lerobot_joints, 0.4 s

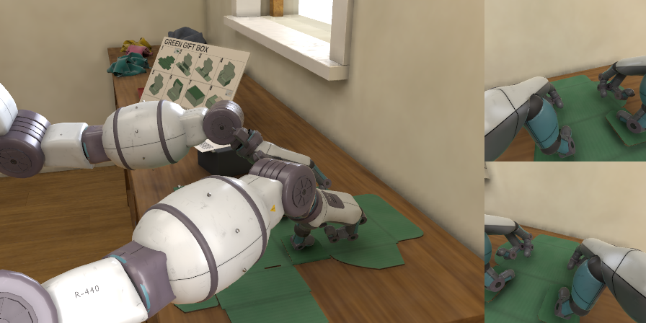R joints 47 23 -37 84 28 -48 42, 818 -71 16, 10 41 -91, 99 -4 9, 29, tips 24 24 134, 25 92 135, 9 55 93. L joints 42 12 -23 83 23 -53 29, 820 50 18, 10 -40 -91, -99 -3 -10, 28, tips 23 -25 134, 25 -92 135, 8 -55 93. Torso joints 514. Base. Camera 407 -845 535, 28 88 -38, 95 -30 -1
{"right_j1.pos": 47.1, "right_j2.pos": 23.2, "right_j3.pos": -36.6, "right_j4.pos": 83.6, "right_j5.pos": 28.2, "right_j6.pos": -47.6, "right_j7.pos": 41.9, "right_grip.pos": 24, "right_thumb_x.pos": 23.6, "right_thumb_y.pos": 24.1, "right_thumb_z.pos": 133.7, "right_index_x.pos": 24.6, "right_index_y.pos": 91.8, "right_index_z.pos": 134.9, "right_middle_x.pos": 8.6, "right_middle_y.pos": 54.5, "right_middle_z.pos": 92.8, "left_j1.pos": 42.3, "left_j2.pos": 12.5, "left_j3.pos": -23.0, "left_j4.pos": 83.1, "left_j5.pos": 23.2, "left_j6.pos": -52.9, "left_j7.pos": 29.0, "left_grip.pos": 24, "left_thumb_x.pos": 22.7, "left_thumb_y.pos": -24.6, "left_thumb_z.pos": 133.7, "left_index_x.pos": 24.6, "left_index_y.pos": -91.9, "left_index_z.pos": 134.6, "left_middle_x.pos": 8.5, "left_middle_y.pos": -54.5, "left_middle_z.pos": 93.1, "t1.pos": 514.1, "forward.pos": 0.0, "left.pos": 0.0, "turn_left.pos": 0.0}

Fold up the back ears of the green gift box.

{"right_j1.pos": 50.4, "right_j2.pos": 26.6, "right_j3.pos": -36.8, "right_j4.pos": 92.0, "right_j5.pos": 26.6, "right_j6.pos": -59.2, "right_j7.pos": 43.8, "right_grip.pos": 24, "right_thumb_x.pos": 23.6, "right_thumb_y.pos": 24.1, "right_thumb_z.pos": 132.7, "right_index_x.pos": 24.8, "right_index_y.pos": 92.5, "right_index_z.pos": 135.4, "right_middle_x.pos": 8.6, "right_middle_y.pos": 54.3, "right_middle_z.pos": 93.4, "left_j1.pos": 45.1, "left_j2.pos": 15.1, "left_j3.pos": -23.5, "left_j4.pos": 91.4, "left_j5.pos": 20.1, "left_j6.pos": -64.4, "left_j7.pos": 31.2, "left_grip.pos": 24, "left_thumb_x.pos": 24.3, "left_thumb_y.pos": -24.2, "left_thumb_z.pos": 132.7, "left_index_x.pos": 24.6, "left_index_y.pos": -92.6, "left_index_z.pos": 134.8, "left_middle_x.pos": 8.0, "left_middle_y.pos": -54.5, "left_middle_z.pos": 92.7, "t1.pos": 514.2, "forward.pos": 0.0, "left.pos": 0.0, "turn_left.pos": 0.0}
